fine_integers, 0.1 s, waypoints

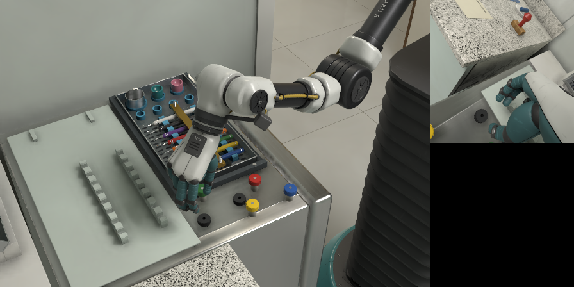R 660 -160 68, 0 0 -100, 95 32 0, 36, tips 15 21 125, 24 73 125, 7 73 125, -10 40 66, -21 39 60. Base. Camera 1115 472 901, -46 -59 -67, -78 63 -1
66004,-16033,6774,18310,25521,-74,3647,1514,2119,12471,2380,7270,12547,667,7261,12505,-977,4011,6646,-2090,3936,5976,0,0,0

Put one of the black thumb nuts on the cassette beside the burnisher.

66225,-15441,4974,18098,25673,14,3661,1476,2132,12448,2335,7210,12518,621,7256,12459,-989,4040,6625,-2148,3942,5992,23,-26,-2
